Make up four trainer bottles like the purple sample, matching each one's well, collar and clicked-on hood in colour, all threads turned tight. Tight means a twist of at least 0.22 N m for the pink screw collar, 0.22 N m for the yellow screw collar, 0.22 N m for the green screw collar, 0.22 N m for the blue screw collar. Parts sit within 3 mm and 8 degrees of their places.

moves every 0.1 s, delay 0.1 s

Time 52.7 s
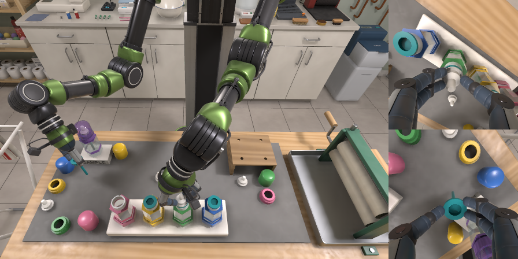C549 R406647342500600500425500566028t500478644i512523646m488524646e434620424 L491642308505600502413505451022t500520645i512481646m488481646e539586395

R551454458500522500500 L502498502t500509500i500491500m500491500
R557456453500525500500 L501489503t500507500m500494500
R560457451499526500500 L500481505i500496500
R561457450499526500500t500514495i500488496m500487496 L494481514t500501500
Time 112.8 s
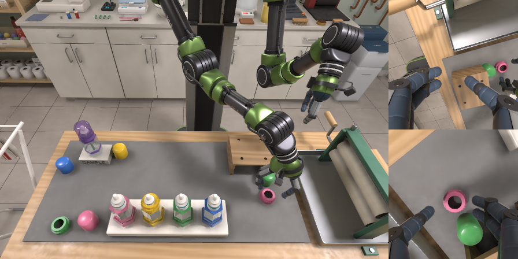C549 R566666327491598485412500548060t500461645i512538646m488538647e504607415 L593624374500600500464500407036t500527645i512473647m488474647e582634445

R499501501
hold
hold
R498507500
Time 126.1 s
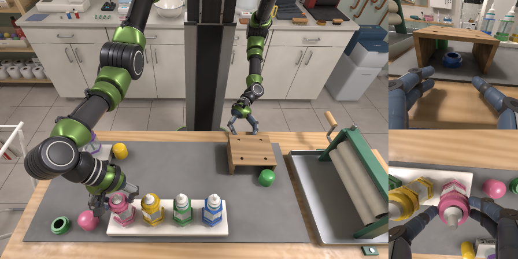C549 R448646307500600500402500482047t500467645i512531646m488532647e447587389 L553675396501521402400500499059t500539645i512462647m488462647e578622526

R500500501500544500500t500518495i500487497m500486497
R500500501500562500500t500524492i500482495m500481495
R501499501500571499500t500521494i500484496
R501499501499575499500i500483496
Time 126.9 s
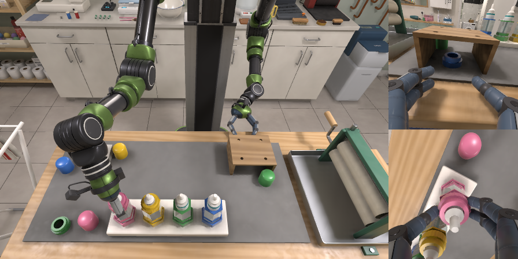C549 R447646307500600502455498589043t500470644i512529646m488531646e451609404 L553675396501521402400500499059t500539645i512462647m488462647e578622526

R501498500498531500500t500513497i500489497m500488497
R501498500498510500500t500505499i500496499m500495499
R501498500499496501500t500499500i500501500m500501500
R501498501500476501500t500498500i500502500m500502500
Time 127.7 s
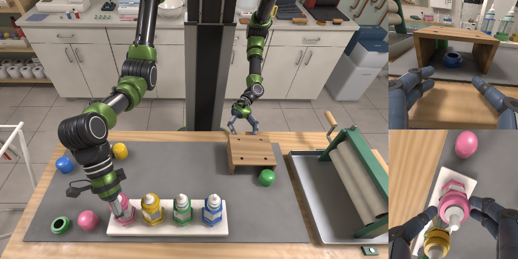C549 R448646307499600501445498583051t500466645i512534646m488535647e452610405 L553675396501521402400500499059t500539645i512462647m488462647e578622526

R501498501499428499500
R501498501499427499500t500499501
R501497501500429498500t500503501i500497501m500497500
R502497502500446498500t500505501i500495501m500495500
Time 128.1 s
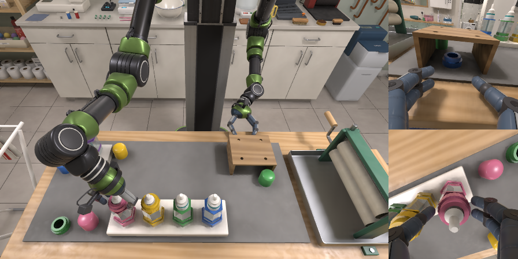C549 R447646307498600500401498510056t500463645i512536646m488536647e447595394 L553675396501521402400500499059t500539645i512462647m488462647e578622526

R502497502500467498500t500505500
R502499503t500505500i500495500m500495500
R501500502500498500500t500502500i500498500m500498500
R500500501500521500500t500511497i500492498m500492498
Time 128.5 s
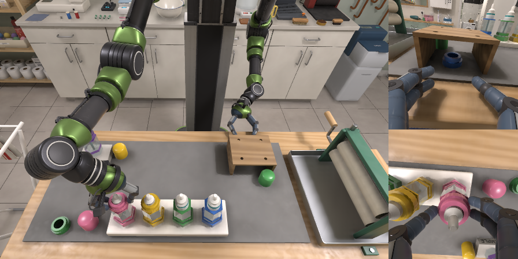C549 R448646307500600500402500483047t500468646i512531647m488532647e447587389 L553675396501521402400500499059t500539645i512462647m488462647e578622526

R500500500500544500500t500519494i500485496m500485496
R500500501500562500500t500522493i500483496m500482496
R501499501500571499500t500519494i500485496m500484496
R501499501499575499500t500518495
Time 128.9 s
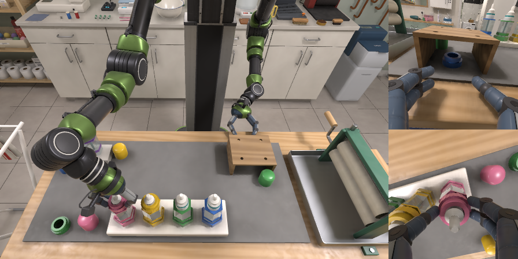C549 R448646307499600500404499527043t500471644i512530646m488531646e447596395 L553675396501521402400500499059t500539645i512462647m488462647e578622526

R501499501499576499500t500517496m500485497
R501498500499576500500t500516496i500486497
R501498500498574500500t500515496i500487497m500486497
R501498500498555500500
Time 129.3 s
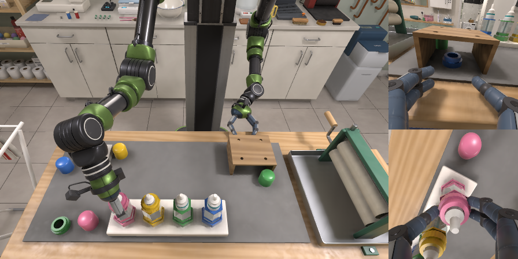C549 R447646307500600502464498593043t500470645i512530646m488531646e453611406 L553675396501521402400500499059t500539645i512462647m488462647e578622526

R501498500498531500500t500512497i500490498m500489498
R501498500498510500500t500505499i500496499m500496499
R501498500499496501500t500499500i500501500m500501500
R501498501499476501500t500498500i500502500m500502500
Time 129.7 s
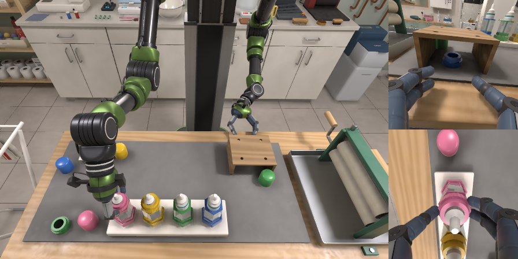C549 R448646307501600500489500599044t500470645i512530646m488532646e455612407 L553675396501521402400500499059t500539645i512462647m488462647e578622526

R501498501500455500500t500497500i500503500m500503500
R500499501500439500500t500496500i500504500m500504500
R500499501500431500500t500495500i500505500m500504500
R500499501499429499500i500503500m500502500
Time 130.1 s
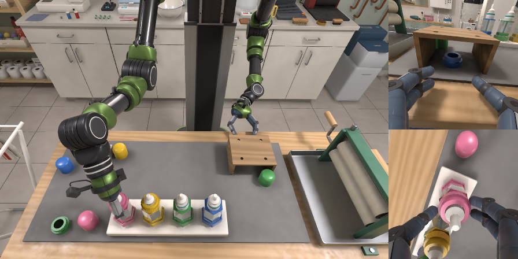C549 R448646307499600501437498578053t500465645i512535646m488536646e451608403 L553675396501521402400500499059t500539645i512462647m488462647e578622526

R501498501499428498500
R501498501499427498500
R502497501500429498500t500503500i500497500m500497500
R502497502500446498500t500505500i500495500m500495500
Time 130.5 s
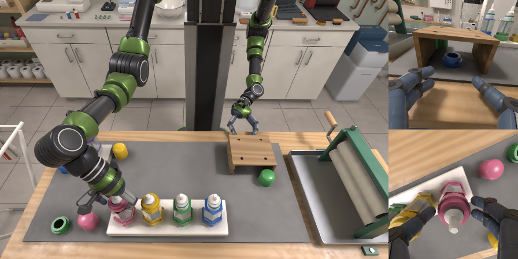C549 R447646307499600500402499520056t500463645i512536646m488536646e448599397 L553675396501521402400500499059t500539645i512462647m488462647e578622526

R502497502500467498500
R502499503t500504500i500495500m500495500
R501499502500496500500t500502500i500498500m500498500
Rt500511498i500492499m500491499
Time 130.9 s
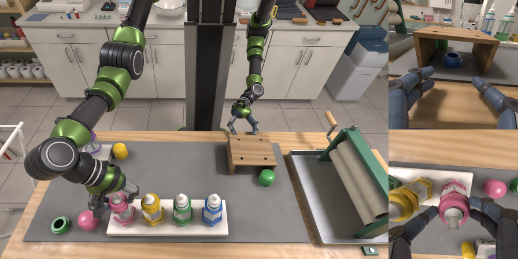C549 R448646307500600500402500482047t500468645i512531646m488532646e447587389 L553675396501521402400500499059t500539645i512462647m488462647e578622526

Rt500520494i500485496m500485496
Rt500524492i500482495m500481495
Rt500523493i500481495m500480495
Rt500520494i500482496m500481496
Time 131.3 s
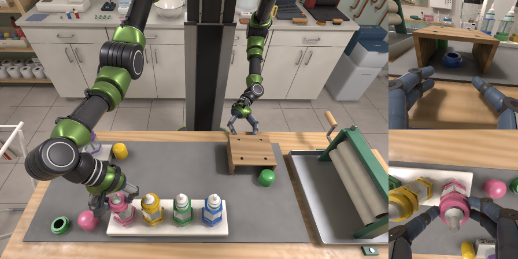C549 R448646307500600500401500483043t500471644i512530646m488531646e447587389 L553675396501521402400500499059t500539645i512462647m488462647e578622526

Rt500519495i500483496m500482496
R501499502500502500500t500518495i500484496m500483496
R500499501500521500500i500485496m500484496
R500499501500543500500t500517496i500485497
R500499501500562500500m500485497
R500499501499571499500
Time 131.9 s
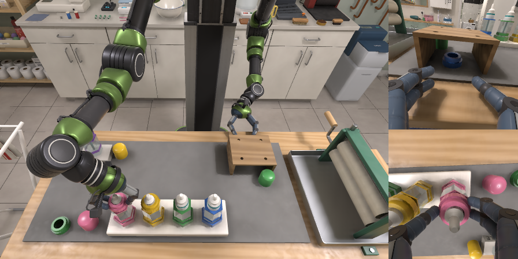C549 R448646307499600501400499509043t500470644i512530646m488531646e447596394 L553675396501521402400500499059t500539645i512462647m488462647e578622526

R501499501499575499500t500516496i500486497
R501499501499576499500i500487497m500486497
R501499500499576500500
R501499500498574500500t500515496
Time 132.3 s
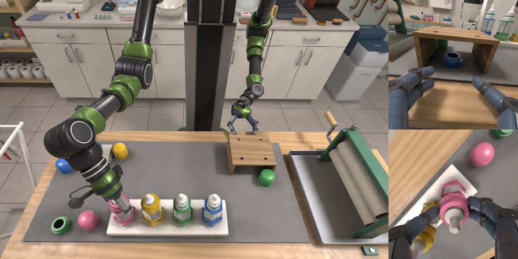C549 R447646307500600502437499578043t500470644i512530646m488531647e451609404 L553675396501521402400500499059t500539645i512462647m488462647e578622526

R501499500498555500500
R501499500498531500500t500512498i500490498m500489498
R501499500498510501500t500505499i500496499m500496499
R501499500499496501500t500499500i500501500m500501500
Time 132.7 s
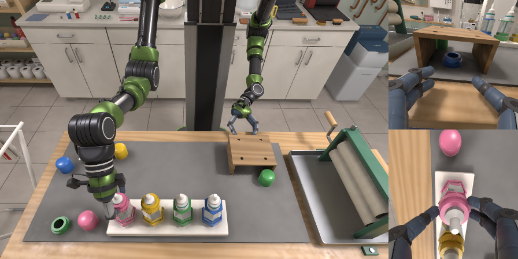C549 R447646307501600501487500599044t500470644i512530646m488531647e455612407 L553675396501521402400500499059t500539645i512462647m488462647e578622526

R501499500500476501500t500498500i500502500m500502500
R501499501500456500500t500497500i500503500m500503500
R501499501500440500500t500496500i500504500m500504500
R500498501499431499500
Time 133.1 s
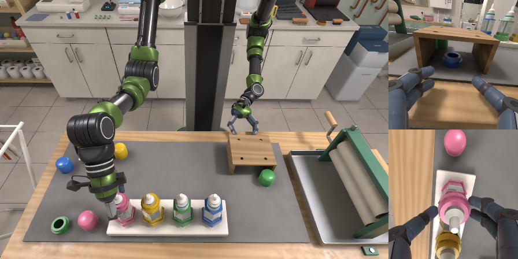C549 R448646307499600501461499592049t500467645i512533646m488533647e452610405 L553675396501521402400500499059t500539645i512462647m488462647e578622526

R500498501499428499500i500503500
R501498501499427499500t500498500
R501498501499427499500
R502497501500429498500t500503501i500497500m500497500
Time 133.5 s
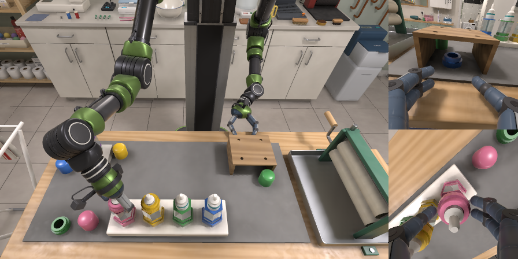C549 R448647307498600501412498548055t500464645i512536646m488536647e449603399 L553675396501521402400500499059t500539645i512462647m488462647e578622526

R502497502500446498500t500504501i500495500m500495500
R502497502500467498500t500504501
Rt500505500i500495500m500495500
R501499502500498500500t500504499i500497499
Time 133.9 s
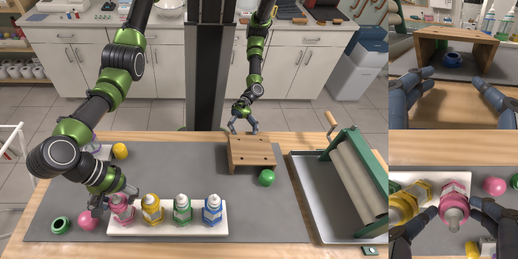C549 R448646307500600500401500484048t500467646i512532646m488532647e447587389 L553675396501521402400500499059t500539645i512462647m488462647e578622526

R500500501500521500500t500513496i500490498m500491498
R500500501500544500500t500522493i500484496m500484496
R500500501500562500500i500483496m500483495
R501499501500571499500t500520494i500482496m500482496
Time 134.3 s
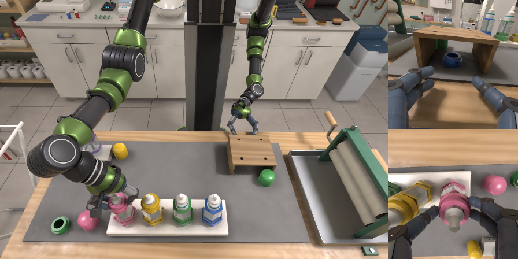C549 R448647307499600500400499500044t500470645i512531646m488531646e447592392 L553675396501521402400500499059t500539645i512462647m488462647e578622526

R501499501499575499500t500519495i500483496m500483496
R501499501499577499500t500518495i500484496m500484496
R501499500498577500500t500517496i500485497m500485497
R501498500498574500500m500486497
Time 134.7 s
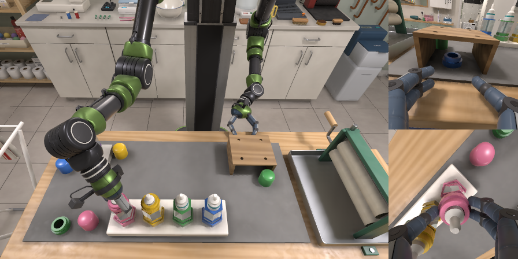C549 R447647307500600502438498578043t500470644i512531646m488530646e452609404 L553675396501521402400500499059t500539645i512462647m488462647e578622526

R501498499498554500500t500516496
Rt500513497i500489498m500489498
R500498500498510500500t500505499i500496499m500496499
R500498500499497501500t500499500i500501500m500501500
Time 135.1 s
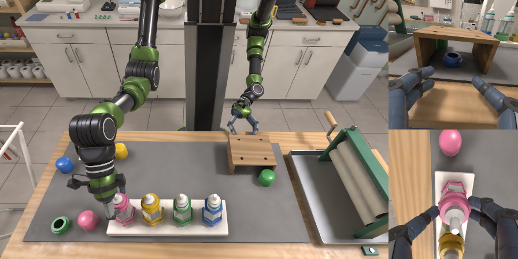C549 R448647307500600501488499599044t500470645i512531646m488531647e455612407 L553675396501521402400500499059t500539645i512462647m488462647e578622526

R501498501499476500500t500498500i500502500m500502500
R501498501500455500500t500497500i500503500m500503500
R501499502500439500500t500496500i500504500m500504500
R500498501499431500500
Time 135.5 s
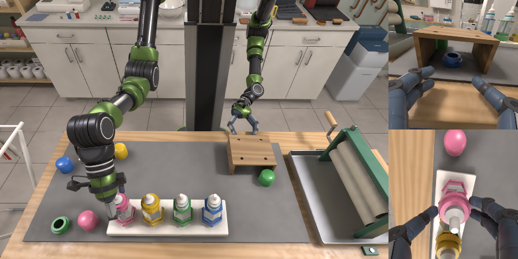C549 R448647307500600501469499595049t500468645i512533646m488533647e454612406 L553675396501521402400500499059t500539645i512462647m488462647e578622526

R501499501499428499500i500502500
R501498501499427499500t500498500
R501498501500427498500
R502497501500430498500t500503500i500497500m500497500
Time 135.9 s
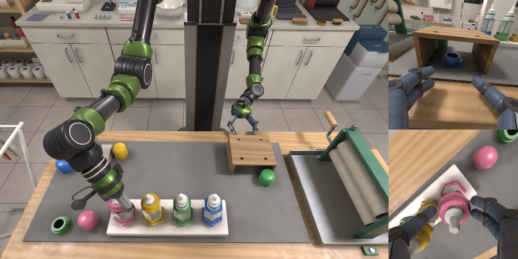C549 R448647307498600501412498548055t500464645i512536646m488536647e449603399 L553675396501521402400500499059t500539645i512462647m488462647e578622526

R502497502500446498500t500504500i500495500m500495500
R502497502500467498500
R502499503500485499500t500504500i500495500m500495500
R501499502500496500500i500498500m500498500
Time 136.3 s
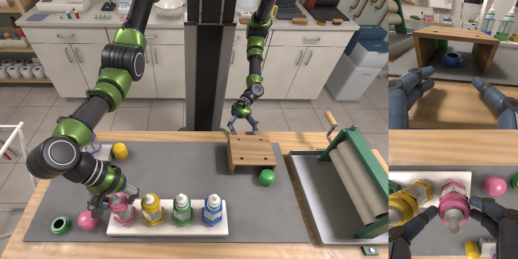C549 R448647307500600500401500484048t500467645i512532646m488532647e447587389 L553675396501521402400500499059t500539645i512462647m488462647e578622526

Rt500512498i500492499m500491498
R500500501t500521494i500485497m500484496
Rt500523492i500482495m500481495
Rt500522493i500481495m500480495
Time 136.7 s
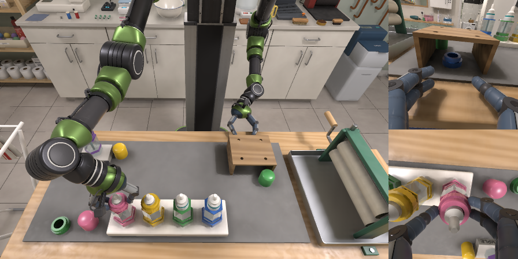C549 R448647307500600500402500483044t500470645i512531646m488531646e447587389 L553675396501521402400500499059t500539645i512462647m488462647e578622526

Rt500520494i500482496m500481495
Rt500518495i500484496m500482496
Rt500517495m500483496
Rt500517496i500485497
Rt500516496
R500500502m500484497
Ri500486497
Rm500485497
Rt500516496i500487497
Rt500515496
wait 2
R500500501500523500500
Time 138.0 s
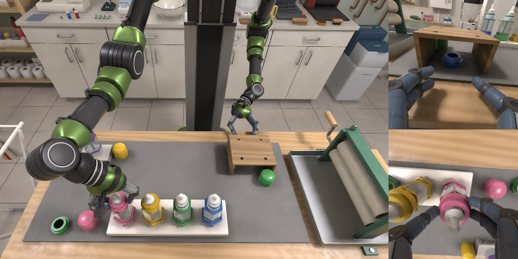C549 R448647307500600500401500483044t500470645i512530646m488531647e447587389 L553675396501521402400500499059t500539645i512462647m488462647e578622526

R500500501500546500500
R500500501500565500500
R500500501499573499500
R501500501499576499500
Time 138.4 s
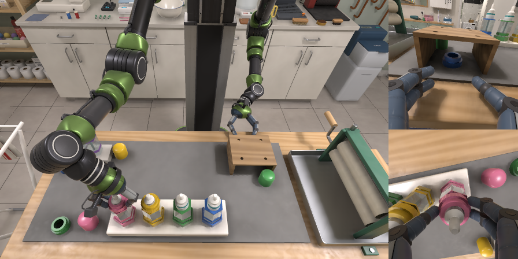C549 R448647307499600501402498519044t500470645i512530646m488531647e447596395 L553675396501521402400500499059t500539645i512462647m488462647e578622526

R501500501499576499500
R501499501498577499500
R501499500498573500500
R501499500498553500500
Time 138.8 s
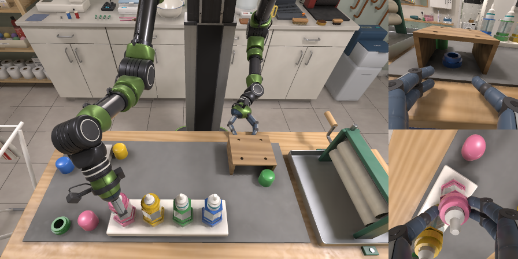C549 R447647307500600502456498590044t500470645i512530646m488531647e453611406 L553675396501521402400500499059t500539645i512462647m488462647e578622526

R501499500498529500500t500512497i500490498m500489498
R501499500498509500500t500504499i500497499m500496499
R501499500499495500500t500499500i500501500m500501500
R501499500500477500500t500498500i500502500m500502500
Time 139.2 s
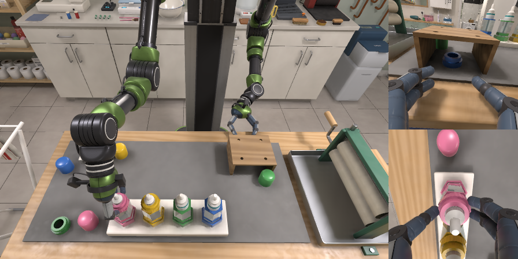C549 R447647307500600500488500599045t500469645i512531646m488531647e455613407 L553675396501521402400500499059t500539645i512462647m488462647e578622526

R501499501500460501500t500497500i500503500m500503500
R501499501500447500500t500496500i500504500m500504500
R500498501499441500500
R500498501499438499500
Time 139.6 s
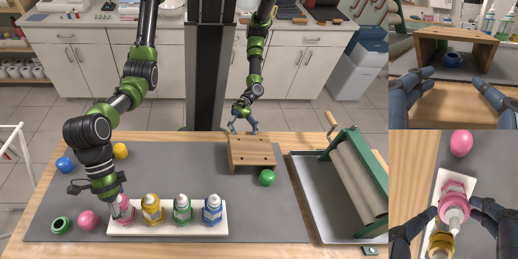C549 R448647307499600501449499586052t500465645i512534646m488535647e451609404 L553675396501521402400500499059t500539645i512462647m488462647e578622526

R501498501499438499500t500498500
R501498501499437499500t500498501
R501498501499437499500
R501498501500437499500
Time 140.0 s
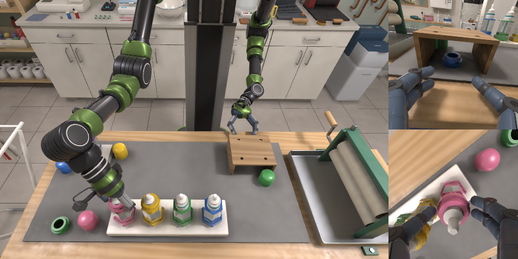C549 R448647307499600500410499543056t500463645i512535646m488536647e448602399 L553675396501521402400500499059t500539645i512462647m488462647e578622526

R501498502500441499500t500504500i500496500m500496500
R502497502500456499500t500512500i500489500m500488500
R502498503500473499500t500512500i500489501m500488500
R502499503500488499500t500503499i500498500m500498499
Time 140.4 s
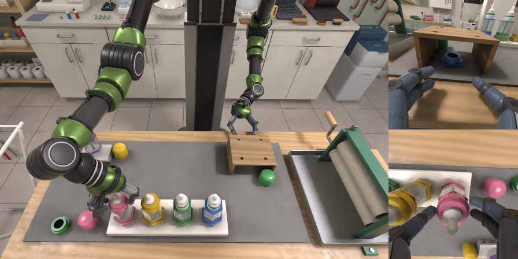C549 R448647307499600500403499477046t500468646i512530646m488531647e447584388 L553675396501521402400500499059t500539645i512462647m488462647e578622526

R501499502500497500500t500510497i500494498m500493498
Rt500520493i500486496m500485496
R500499502500501500500t500524492i500482495m500481495
Rm500481495
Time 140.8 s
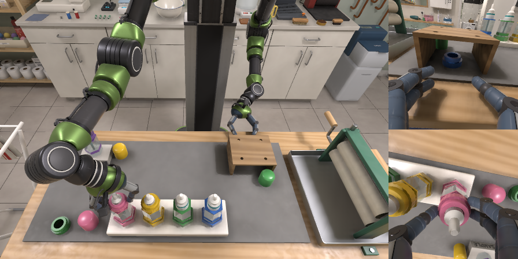C549 R448647307500600500404500471044t500469645i512530646m488531647e447583387 L553675396501521402400500499059t500539645i512462647m488462647e578622526

Rt500524492i500480494m500478494
hold
Ri500480495
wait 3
R502498502
hold
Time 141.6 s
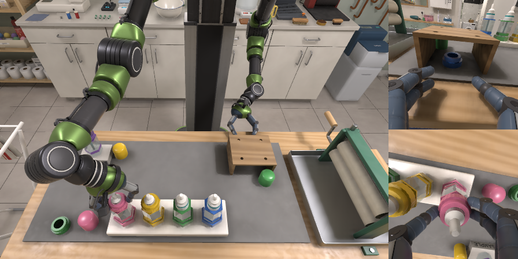C549 R448647307500600500404500472043t500470645i512529646m488531646e447583387 L553675396501521402400500499059t500539645i512462647m488462647e578622526

hold
R501498502
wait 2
R501498501500519500500
R501498501500537500500
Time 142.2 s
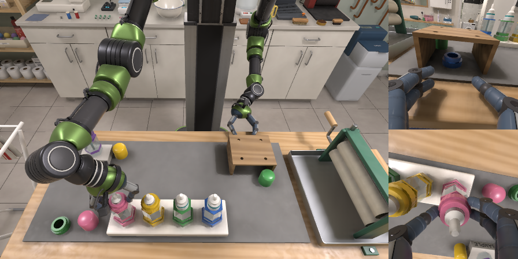C549 R448647307500600500404500472043t500470645i512529646m488531646e447584388 L553675396501521402400500499059t500539645i512462647m488462647e578622526

R501499502500543499500
R501498502500538499500
R501498502500532499500
R501499501500528499500
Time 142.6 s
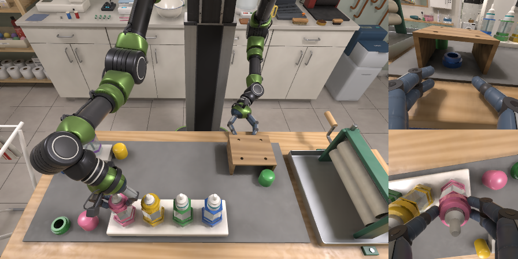C549 R448647307499600500401499514043t500470645i512529646m488531646e447597395 L553675396501521402400500499059t500539645i512462647m488462647e578622526

R501499501499527499500
R501499501499526499500
R501499501499526499500
R501499501500526500500
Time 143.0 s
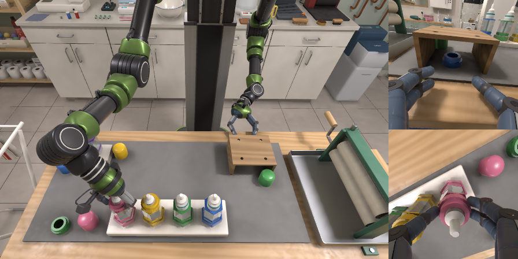C549 R448647307500600500408500539043t500470645i512529646m488531646e448602398 L553675396501521402400500499059t500539645i512462647m488462647e578622526

R501499501500526500500
R501499501500526500500
R501499500499526499500
R501499500499526499500
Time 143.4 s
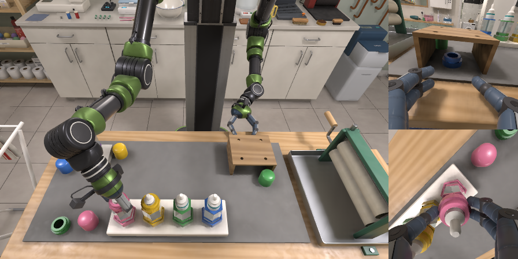C549 R448647307500600501425499566043t500470644i512529646m488531646e450607403 L553675396501521402400500499059t500539645i512462647m488462647e578622526

R501499501500500500500
hold
hold
hold
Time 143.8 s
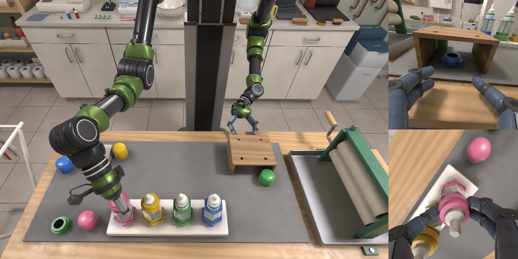C549 R448647307500600501429499571043t500470645i512529646m488531646e450607403 L553675396501521402400500499059t500539645i512462647m488462647e578622526

hold
Rt500522494i500481495m500479495 Li500501500m500501500
R500498501t500511498i500491498m500490498 L501499498501497500500
Rt500499500i500500501m500501500 L502498493503495500500t500499500
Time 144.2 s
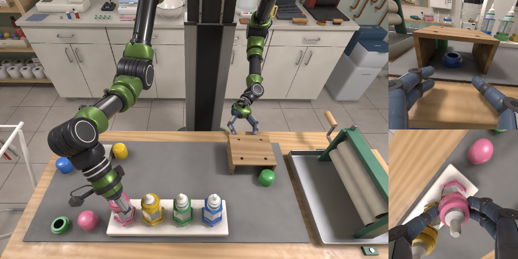C549 R448647307500600501427499568043t500470645i512529646m488531647e450607403 L553675396501521402400500499059t500539645i512462647m488462647e579622526

Rt500499500i500502500m500502500 L503498488504492500500t500496500i500503500m500503500
Rt500498500i500503500m500503500 L504498485504491500500t500499500i500501500m500501500
R500498501t500497500i500504500m500504500 L503498483503493500500
R500496501t500494500i500507500m500506500 L502499482
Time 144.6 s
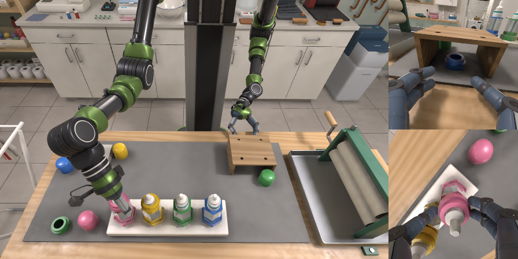C549 R448647307500600501427499568048t500468645i512532647m488533647e450607403 L554675392508524403400500492055t500537645i512464647m488464647e584623523

R500487502t500494500m500504500 L501499482
R499477502i500504500 L500499482
R494468501499501501500 L500499482
R485468500498502503500 L500499481
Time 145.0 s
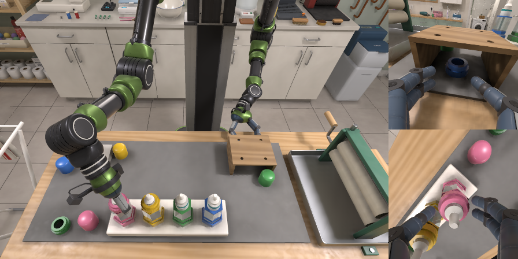C549 R447643307500600500427500568059t500462645i512538647m488537647e450606402 L555675386511526404401500489056t500537645i512464647m488464647e582626518

R469485497496505505500 L500500481
R454508496495507508500 L500500481
R443528494494509510500 L501500481
R437539494493510511500 L500499482
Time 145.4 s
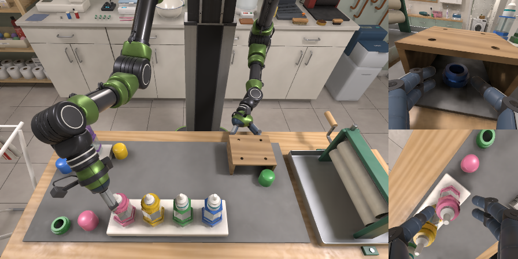C549 R437639306494600496431498572059t500461645i512538647m488538647e446606402 L555675379511526404401500489056t500537645i512464647m488464647e580629514

R434544493493511512500 L500499484
R434546493493511513500 L500499487
R434546493493511513500 L501500492
R436545494494511513500
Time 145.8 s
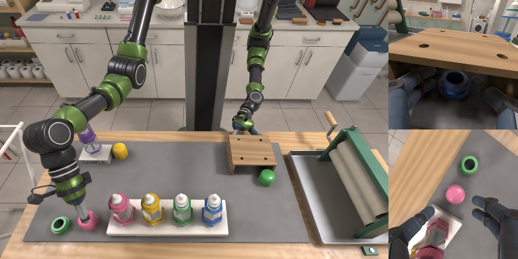C549 R419651303483598492439496579059t500461645i512538647m488538647e442607404 L555675375511526404401500489056t500537645i512464647m488464647e579630510

R445538495495509511500
R458529497496507509500 Lt500496500i500504500m500504500
R474517498 Lt500490500i500505500m500505500
Lt500495500i500505500m500505500
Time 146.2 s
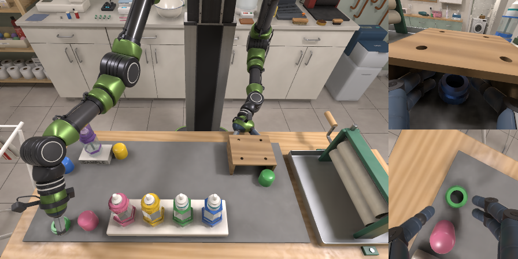C549 R401664300471595489448494585059t500461645i512538647m488538647e437604403 L555675373511526404401500489055t500537645i512464647m488464647e578631509

R496502501 Lt500495500i500505500m500505500
Lt500497500i500505500m500506500
Lt500499500i500501500m500502500
Lt500491497i500506498m500507498
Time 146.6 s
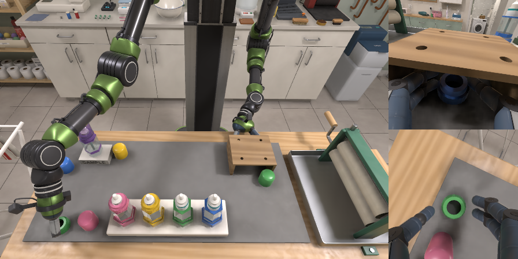C549 R397666300468594488450494586059t500461645i512538647m488538647e437603403 L555675373511526404401500489043t500531646i512470647m488469647e578631509

Lt500482494i500512497m500514496
Lt500477492i500516496m500519495
Lt500481494i500512497m500520495
Li500507498m500524494
